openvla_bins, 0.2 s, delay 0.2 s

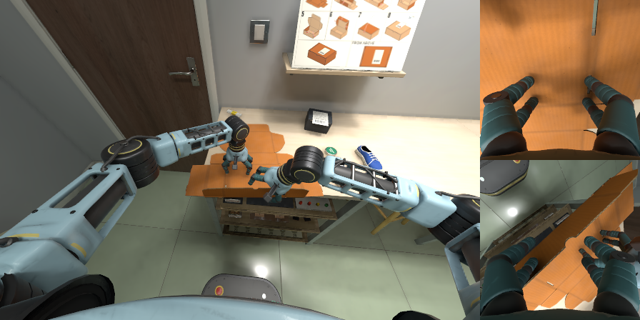R 81 97 565, -35 40 85, -73 -68 2, 70, tips 18 -43 131, 19 43 131, -19 43 131, -19 -44 131. L -11 37 699, 1 64 77, -100 -7 7, 72, tips 19 43 131, 19 -45 131, -19 -43 131, -19 45 131. Base. Camera 573, 0 -65 -76

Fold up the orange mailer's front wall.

150 138 116 138 78 137 162 128 128 128 128 128 128 128 128 128 128 129 128 128 128 128 127 129 129 131 127 128 129 128 129 128 128 128 128 128 127 128 128 128 128
